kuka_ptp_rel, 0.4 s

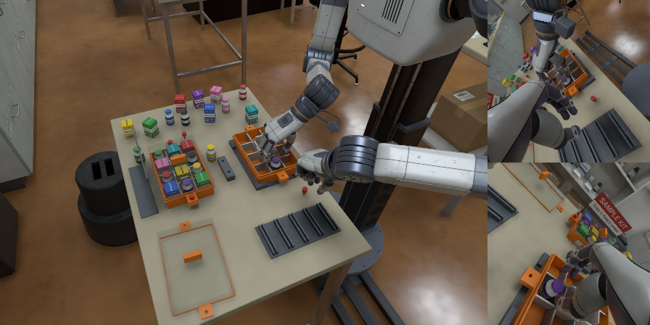R joints 2 5 -54 111 -32 -87 50, 390 7 82, 8 -10 -99, 100 -2 8, 36, tips 15 22 124, 24 72 125, 6 72 125, -10 40 66, -21 39 59. L joints 41 63 -64 113 95 -59 -60, 388 200 153, 0 0 -100, 9 100 0, 16, tips 15 -32 125, 24 -62 125, 6 -62 125, -10 -40 66, -21 -39 59. Torso joints 879. Base. Camera 769 579 761, -30 -62 -72, -90 43 0

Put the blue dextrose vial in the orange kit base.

R: PTP_REL {A1 5.35, A2 16.18, A3 9.66, A4 5.92, A5 26.46, A6 10.76, A7 -15.11}
R: GRIP(35.6)
L: PTP_REL {A1 -0.07, A2 0.05, A3 0.00, A4 -0.03, A5 0.04, A6 0.07, A7 -0.13}
L: GRIP(15.9)
